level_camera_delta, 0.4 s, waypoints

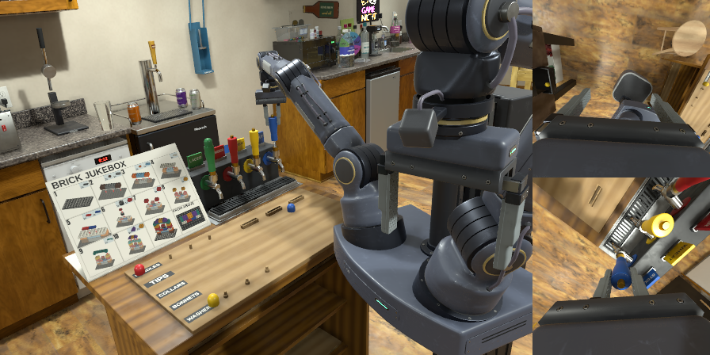R -9 413 1561, 0 100 0, -100 0 7, 32. L 167 245 397, 0 100 0, -73 0 69, 110. Base. Camera 674, -3 38 93, 100 8 0

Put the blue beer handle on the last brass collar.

R500507498500500500490 L500500500500500500500 B500500500
